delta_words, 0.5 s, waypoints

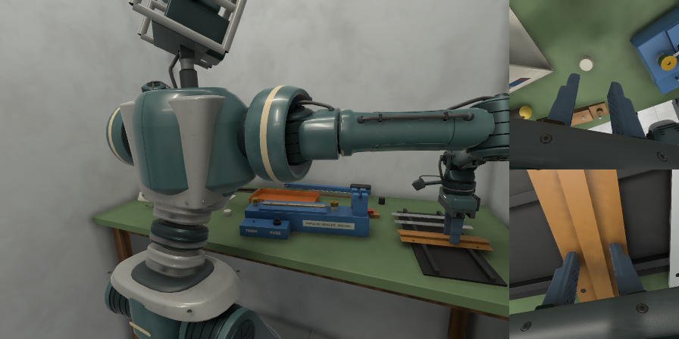R 504 358 632, 0 100 0, 34 0 94, 35. L -85 206 929, -1 100 0, 42 0 -91, 33. Base. Camera 391, -1 23 97, 100 6 0

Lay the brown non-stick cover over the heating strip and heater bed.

R right 0 tipaway 0 close 34
